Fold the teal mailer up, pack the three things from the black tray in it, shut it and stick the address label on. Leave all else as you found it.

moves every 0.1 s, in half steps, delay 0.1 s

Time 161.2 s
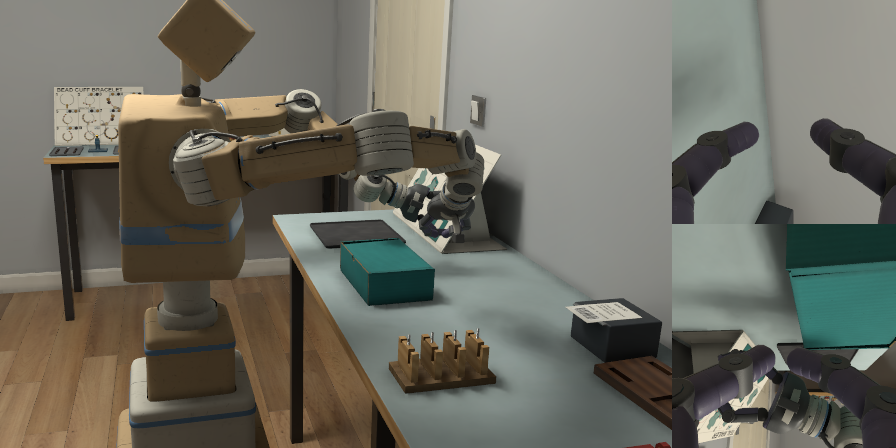C516 R559605607495570571400500493007t500486644i500510643e517543519 L577614666593536501535407510032t500525646i500476647e477554700

R500498500500502500500t500496503i500508504
R497498502t500497502i500507503
hold
hold
hold
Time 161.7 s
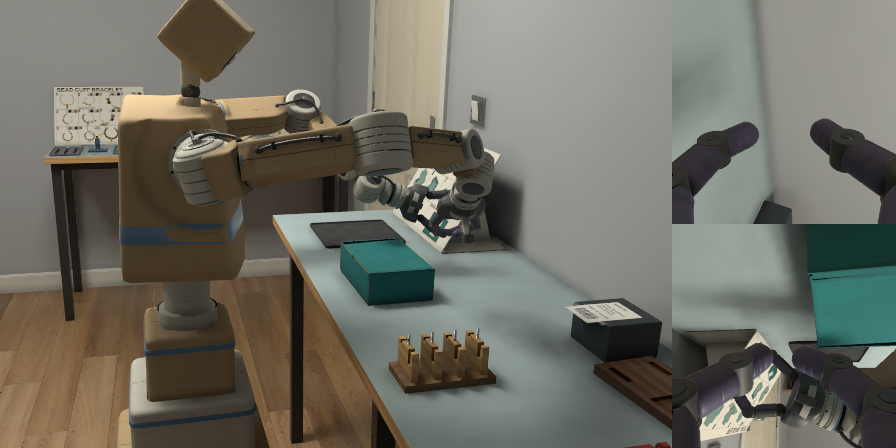C516 R562604605496569572400500495013t500484646i500514646e517543519 L577614666594535501534407510032t500525646i500476647e478554700

hold
R493496505 L497496502
hold
hold
hold
B500498498
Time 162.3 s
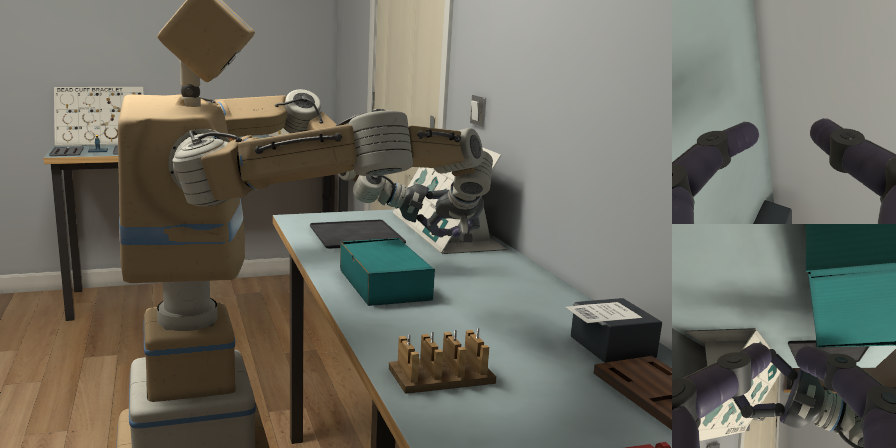C516 R562604606496569572400500495015t500484646i500515647e517543520 L577613666594535501534407510032t500525646i500476647e477554700

B502489488
B504476474
B506462460
B508450448
B509442439
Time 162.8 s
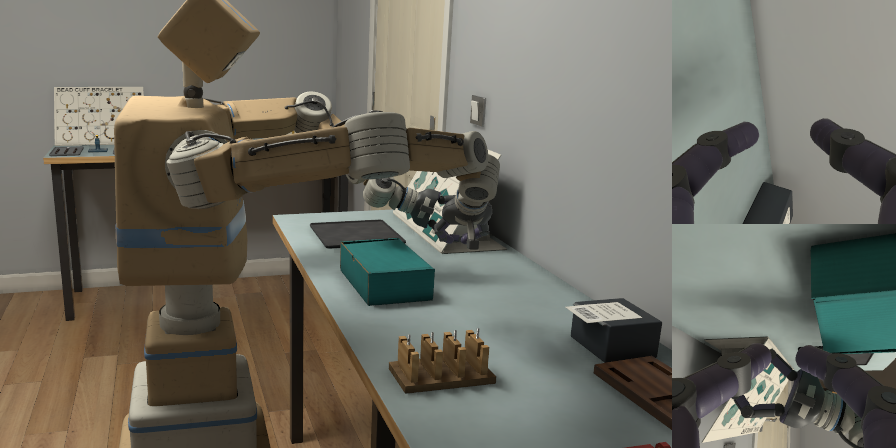C516 R565604589501570572400500502015t500484646i500515647e515543505 L585614648594534494535407508032t500525646i500476647e488554688

B508439435
B508438435
B508445441
B507452449
R496498505 B505465463
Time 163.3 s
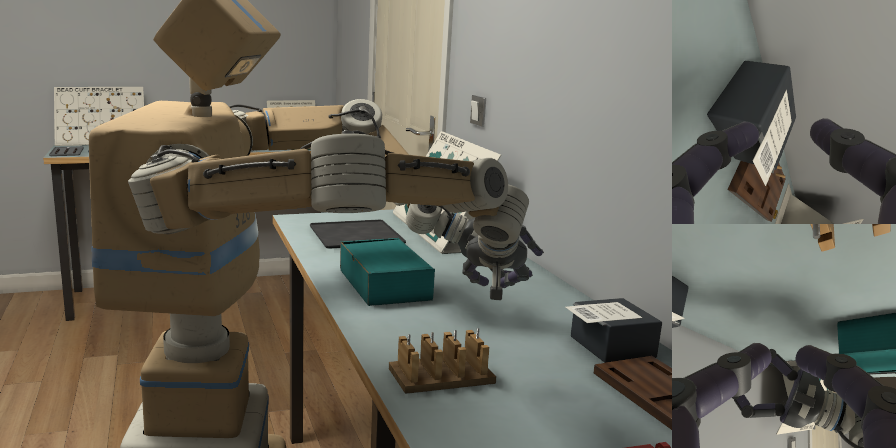C516 R569604528517569570403500524015t500484646i500515647e502543458 L602613581590535474536407499032t500525646i500476647e516554643

B504479478
hold
hold
L497498502
hold
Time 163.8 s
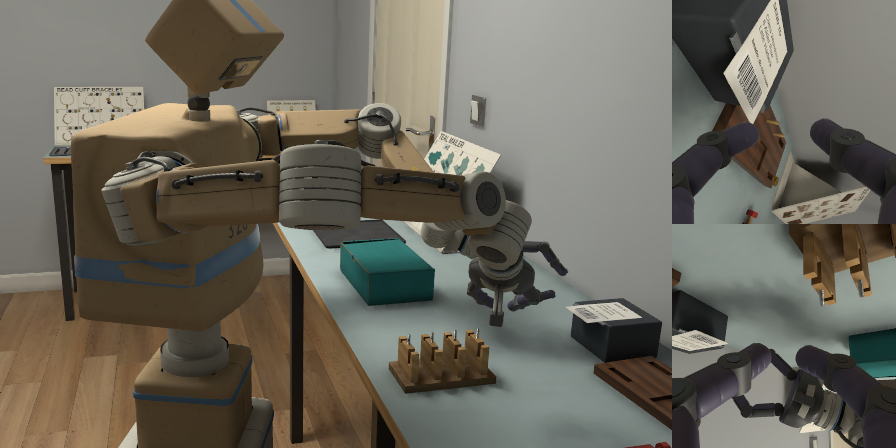C516 R568604509522570568405500531015t500484646i500515647e496543444 L604613560588535467536407497032t500525646i500476647e523554627

hold
hold
hold
L503518493496500491500i500501500e502540486
L506538484492502481500t500496499i500506498e503570473
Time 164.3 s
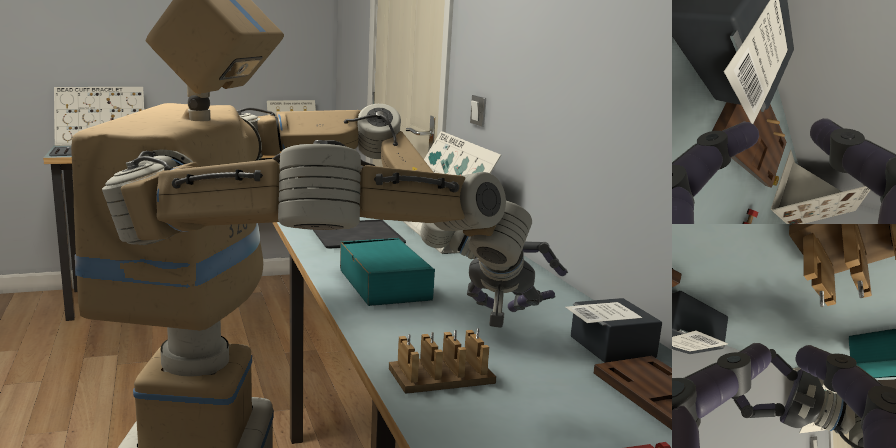C516 R568604509522569569405500531015t500484646i500515647e496543443 L604613559588535467535407497032t500525646i500476647e523554627

L508550480490502475500t500497500i500502500e497592465
L507546483490502475500t500497499i500505499e491594463
L509538489492500481500t500498501i500501501e485586469
L515526497496500488500t500498499i500504499e485568476
L520516503t500497501i500501501e487552485
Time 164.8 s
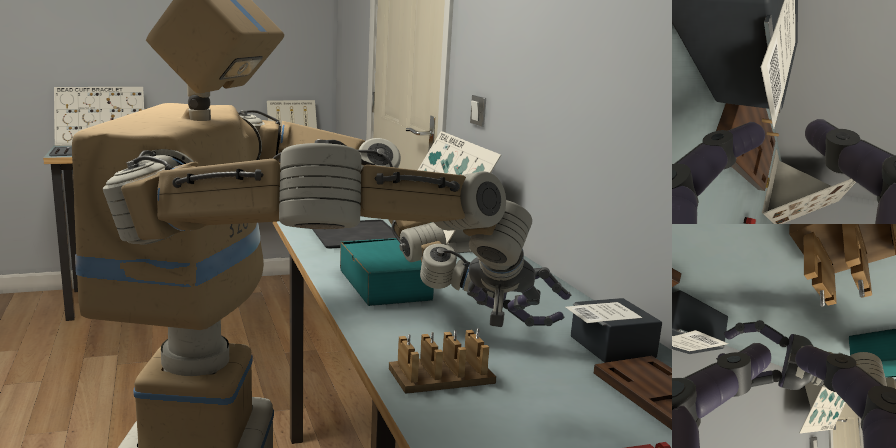C516 R568604509522569568405500531015t500484646i500515647e496543444 L607624555592517465520402503024t500521645i500481646e522573620

L523506505t500498499i500504499e488540486
L526500509499500498500t500497501i500502501e489534488
L524498510t500498499i500504499e489530488
L514498510t500498501i500500501
L503496505t500497499i500504499
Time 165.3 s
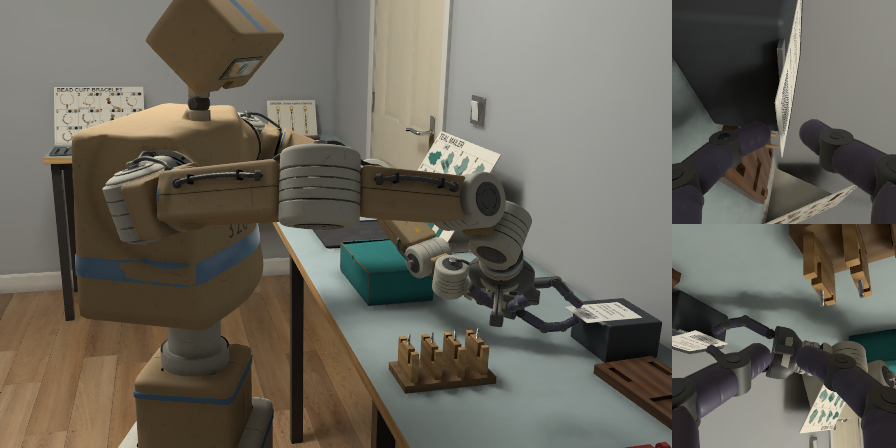C516 R568604509522569569405500531015t500484646i500515647e496543444 L614627556592515465517402504017t500517646i500484646e519583618

Lt500501500i500499500
Lt500499500
Lt500497500i500504499
Lt500497501i500502501
Lt500499499i500504499
Lt500497500i500502501
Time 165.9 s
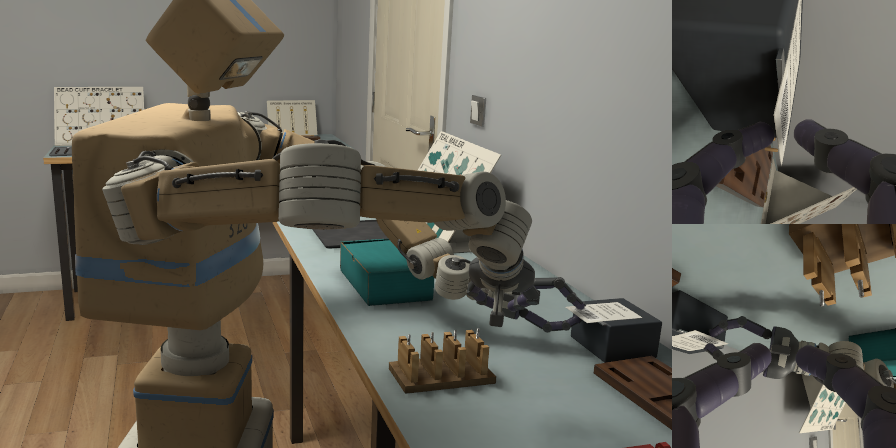C516 R568604509522569569405500531015t500484646i500515647e496543444 L614627556592514465517402504010t500514646i500487646e519583617

Lt500497499i500503499
Lt500498501i500501501
Lt500499500i500504499
Lt500497501i500503501
Lt500496500i500504500
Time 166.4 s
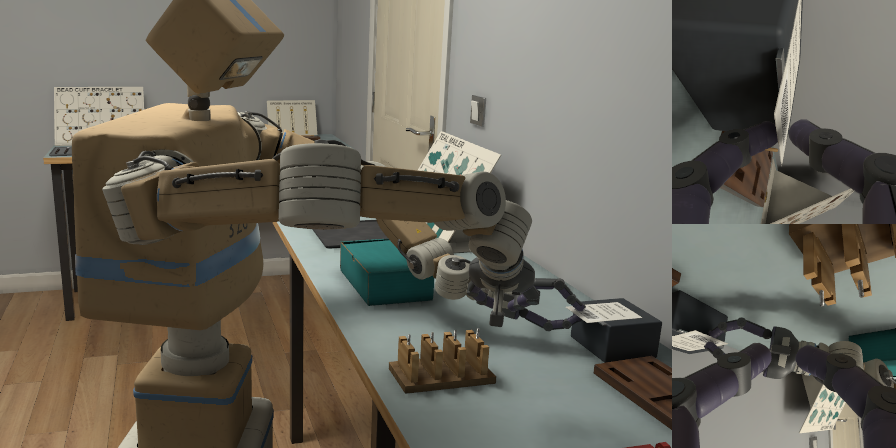C516 R568604509522569569405500531015t500484646i500515647e496543444 L614627556592514465517402504005t500511646i500490646e519583617

Lt500496500i500504500
Lt500499500i500501500
Lt500496499i500505498
Lt500493497i500510496
Lt500491496i500513494
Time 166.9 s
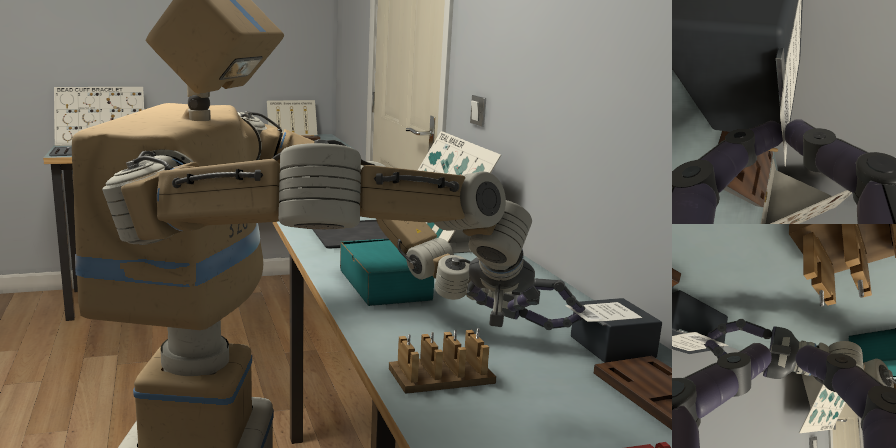C516 R568604509522569569405500531015t500484646i500515647e496543444 L614627556592514465517402504000t500508646i500493647e519583617

Lt500492496
Lt500491496
hold
Lt500492496
hold
